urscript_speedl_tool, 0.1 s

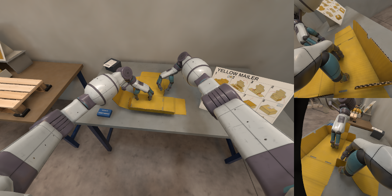R 138 637 652, -5 94 -32, -99 -1 12, 30, tips 21 33 153, 30 83 154, 6 83 154. L -28 675 582, 0 100 0, -100 0 -4, 70, tips 22 -14 153, 30 -105 154, 5 -103 154. Base. Head 3 49. Camera 1497, 0 76 66, 100 0 0

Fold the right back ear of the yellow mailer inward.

speedl(in_tool([0.000, 0.000, 0.000, 0.00, 0.00, 0.00]), a=5) # right
rq_move(208) # right
set_thumb([0.000, 0.020, 0.000]) # right
set_index([0.000, -0.020, 0.000]) # right
set_middle([0.000, -0.020, 0.000]) # right
speedl(in_tool([0.000, 0.000, 0.000, 0.00, 0.00, 0.00]), a=5) # left
rq_move(96) # left
set_thumb([0.000, 0.000, 0.000]) # left
set_index([0.000, 0.000, 0.000]) # left
set_middle([0.000, 0.000, 0.000]) # left
set_base([0.000, 0.000, 0.00])
set_head([0.00, 0.00])
